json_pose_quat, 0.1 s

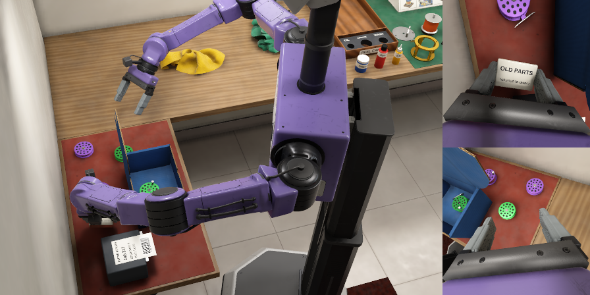R 609 -263 153, 39 58 -72, 84 -55 0, 83. L 610 124 66, 5 -30 -95, -99 -14 0, 69. Base. Camera 191 990 1429, 6 -66 -75, -99 -12 3
{"right": {"position": [0.609, -0.263, 0.153], "rotation": [0.178, -0.815, -0.441, -0.333], "gripper": 0.083}, "left": {"position": [0.610, 0.124, 0.066], "rotation": [0.099, 0.747, -0.647, 0.117], "gripper": 0.069}, "base": [0.000, 0.000, 0.000]}

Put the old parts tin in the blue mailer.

{"right": {"position": [0.608, -0.263, 0.153]}, "left": {"position": [0.609, 0.113, 0.114], "rotation": [0.097, 0.757, -0.630, 0.141], "gripper": 0.058}}
